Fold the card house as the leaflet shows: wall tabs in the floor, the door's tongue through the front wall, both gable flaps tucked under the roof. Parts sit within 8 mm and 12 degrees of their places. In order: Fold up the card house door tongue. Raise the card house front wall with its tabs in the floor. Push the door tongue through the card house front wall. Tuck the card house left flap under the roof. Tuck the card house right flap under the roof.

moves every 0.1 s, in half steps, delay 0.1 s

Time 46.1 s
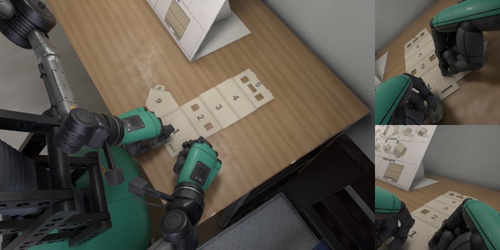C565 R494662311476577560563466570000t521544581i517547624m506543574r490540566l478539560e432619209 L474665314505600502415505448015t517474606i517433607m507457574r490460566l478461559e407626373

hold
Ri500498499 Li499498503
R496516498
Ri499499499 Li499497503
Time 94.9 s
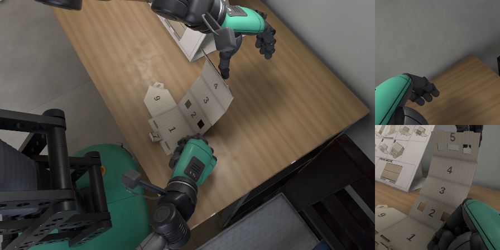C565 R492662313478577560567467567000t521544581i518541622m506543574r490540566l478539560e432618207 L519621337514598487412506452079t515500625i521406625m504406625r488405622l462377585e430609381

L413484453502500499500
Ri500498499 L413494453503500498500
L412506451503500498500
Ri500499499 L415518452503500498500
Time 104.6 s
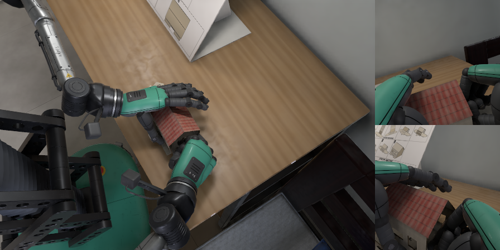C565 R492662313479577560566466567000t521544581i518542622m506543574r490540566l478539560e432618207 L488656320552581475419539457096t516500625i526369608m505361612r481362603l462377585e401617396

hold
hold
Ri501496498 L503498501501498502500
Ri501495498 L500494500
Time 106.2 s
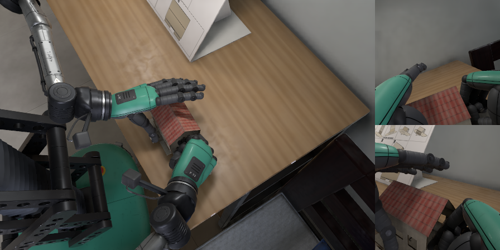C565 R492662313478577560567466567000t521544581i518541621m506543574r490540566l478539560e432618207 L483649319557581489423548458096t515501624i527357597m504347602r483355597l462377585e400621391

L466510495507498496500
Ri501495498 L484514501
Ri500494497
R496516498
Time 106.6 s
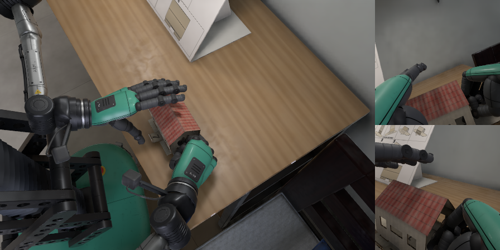C565 R493662313478577560567467567000t521544581i519541622m506543574r490540566l478539560e432618207 L477649318560580494426553459096t515501625i527357597m504347602r483355597l462377585e398621391

Ri500492496
L501500502
R496516500i499496498 L507500507
Ri501495497 L516502511500502500500
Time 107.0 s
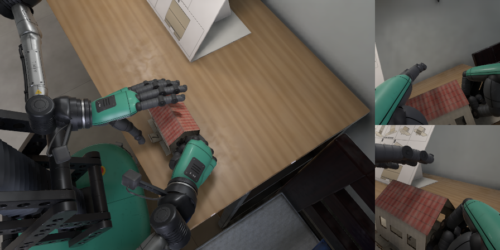C565 R492662313478577560567466567000t521544581i519539621m506543574r490540566l478539560e432618207 L477649319560580494426553459096t515501625i527357597m504347602r483355597l462377585e398621391

Ri501497498 L519504512e511492510
R498518494i500498499 L517502508
Ri499500500 L512502504
R498516494 L509502504
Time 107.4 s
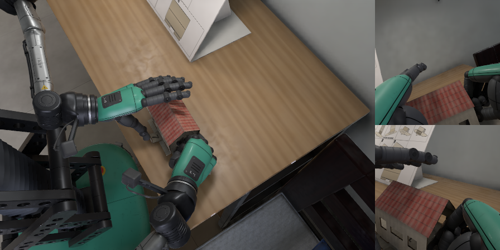C565 R492662313478577560567467567000t521544581i519539620m506543574r490540566l478539560e432618207 L480650321560580493425553460096t515501624i527357597m504347602r483355597l462377585e399620393

Ri499500500 L509504504
Ri499500500 L509504504
Ri499500500
Ri499501500
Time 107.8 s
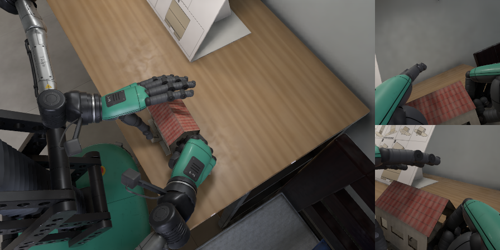C565 R492662313478577560567467567000t521544581i519539621m506543574r490540566l478539560e432618207 L481650322560580493425553460096t515501624i527357597m504347602r483355597l462377585e400620393

Ri498501500
Ri498502500
hold
L504504500
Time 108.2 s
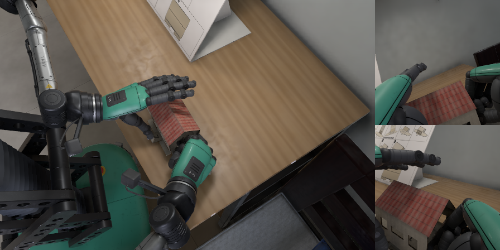C565 R492662313478577560567467567000t521544581i519540621m506543574r490540566l478539560e432618207 L481650322560580493425553460096t515501624i527357597m504347602r483355597l462377585e400620393

L504508500
L506512501
Ri498500501 L503512501
Ri499499500 L503512501
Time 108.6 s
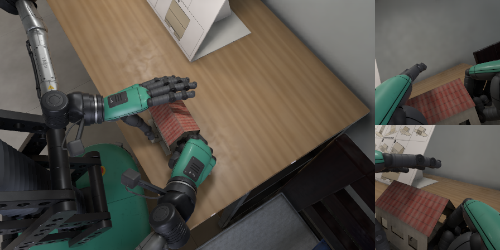C565 R492662313478577560567467567000t521544581i519540621m506543574r490540566l478539560e432618207 L482652322560580493425553460096t515501624i527357597m504347602r483355597l462377585e400620393

Ri499499499 L503512501
R500516496i499499499 L503510501
L502508499
hold
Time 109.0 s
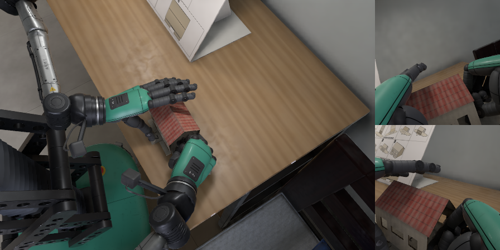C565 R492662313478577560567467567000t521544581i519540621m506543574r490540566l478539560e432618207 L482654322560580493425553460096t515501624i527357597m504347602r483355597l462377585e399620393

Ri500498499 L502502499
L502496499
L502490499
Ri500497499 L499484498
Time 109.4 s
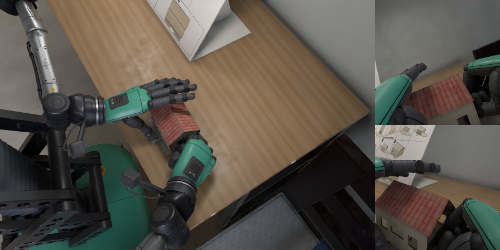C565 R492662313478577560567467567000t521544581i519540621m506543574r490540566l478539560e432618207 L482653322560580493425553460096t515500624i527357597m504347602r483355597l462377585e399620393

L496482498
L494484494
L491490494
Ri500498499 L487496491
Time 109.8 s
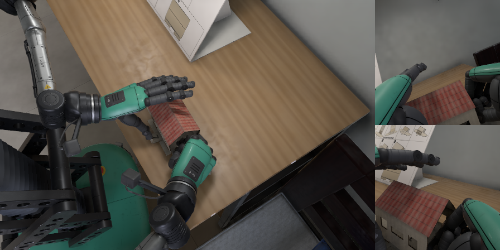C565 R492662313478577560567467567000t521544581i519539621m506543574r490540566l478539560e432618207 L480650321560580493425553460096t515500625i527357597m504347602r483355597l462377585e399620393

L484502489e500500496
Ri500499499 L484508489
Ri499499499 L489508493
Ri499500500 L494508494501500502500
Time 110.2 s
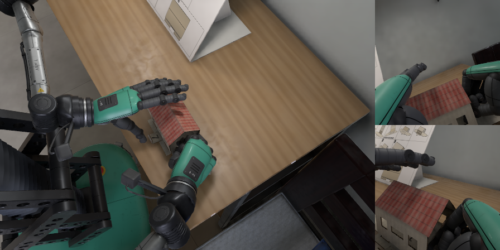C565 R492662313478577560567467567000t521544581i519540621m506543574r490540566l478539560e432618207 L477651319560580493425553460096t515500625i527357597m504347602r483355597l462377585e398621392

L499502498
hold
hold
L504510500
L507518503
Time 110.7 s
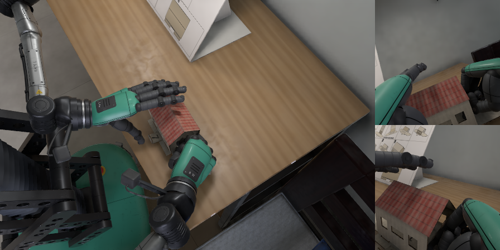C565 R492662313478577560567467567000t521544581i519540621m506543574r490540566l478539560e432618207 L476651319560580493425553460096t515500625i527357597m504347602r483355597l462377585e398621391

Ri499500500 L509518504
L510514505
Ri499501500 L510508505
L510504505
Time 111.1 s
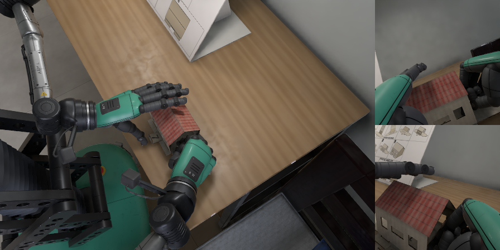C565 R492662313478577560567467567000t521544581i519540621m506543574r490540566l478539560e432618207 L478655320560580493425553460096t515500625i527357597m504347602r483355597l462377585e398621391

Ri498501500 L509500504
L507500503
L504496502
Ri499500500 L504494502
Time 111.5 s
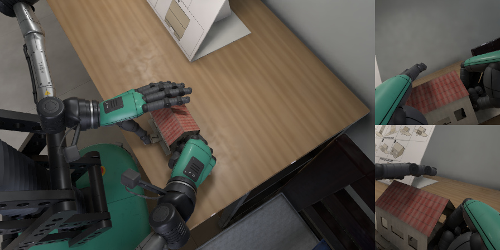C565 R492662313478577560567467567000t521544581i519540621m506543574r490540566l478539560e432618207 L479655320560580493425553460096t515501624i527357597m504347602r483355597l462377585e398621392

L506492501
L506492501
L507492503
Ri499499500 L509492504
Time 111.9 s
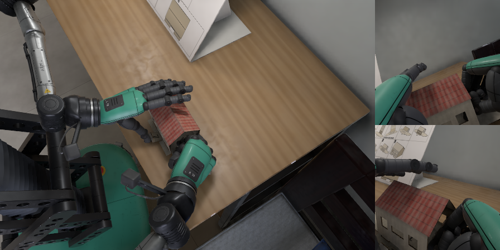C565 R492662313478577560567467567000t521544581i519540621m506543574r490540566l478539560e432618207 L480653321560580493425553460096t515501624i527357597m504347602r483355597l462377585e399620392

L509492504
L509492504
hold
hold
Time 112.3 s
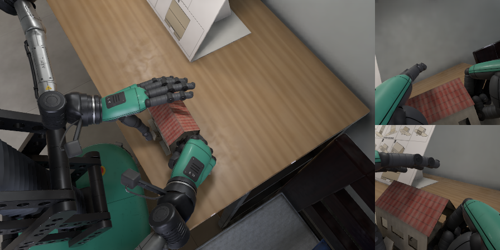C565 R492662313478577560567467567000t521544580i519540621m506543574r490540566l478539560e432618207 L481651322560580493425553460096t515501624i527357597m504347602r483355597l462377585e399620393

Ri499501500
hold
Ri498502500
L506500501
L508498505
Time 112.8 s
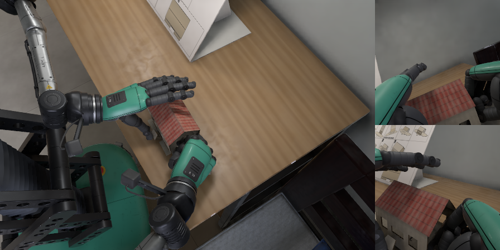C565 R492662313478577560567467567000t521544581i519541621m506543574r490540566l478539560e432618207 L481651322560580493425553460096t515501624i527357597m504347602r483355597l462377585e399620393

L510498505
L511498507
Ri499500500 L513500506
L510500505
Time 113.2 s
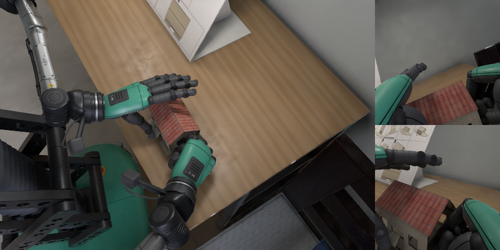C565 R492662313478577560567467567000t521544581i519541621m506543574r490540566l478539560e432618207 L483650323560580493425553460096t516501624i527357597m504347602r483355597l462377585e400619393

Ri499499500 L509502504e509496504
Ri499499500 L509500504
Ri500498499
Ri500498499 L506500501
